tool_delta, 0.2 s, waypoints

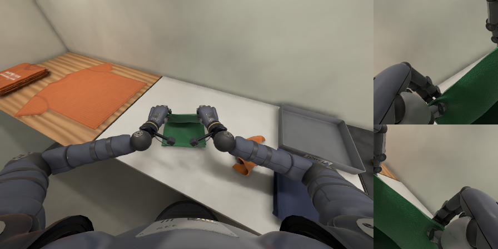R 61 459 419, -17 76 63, -21 -65 73, 2, tips 15 43 122, 16 61 126, 3 58 126, -13 51 122, -28 53 109. L -92 462 423, 17 76 63, -21 65 -73, 1, tips 18 -42 123, 21 -60 127, 3 -56 126, -13 -48 122, -27 -50 109. Base. Head 0 52. Camera 567, 0 78 62, 100 0 0

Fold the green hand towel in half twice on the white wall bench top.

R502488498501500500498t505529484i503477491m501489495r500501500l500501500 L502513498499500500499t502469483i499526489m501512494r500500500l500500500 B500500500
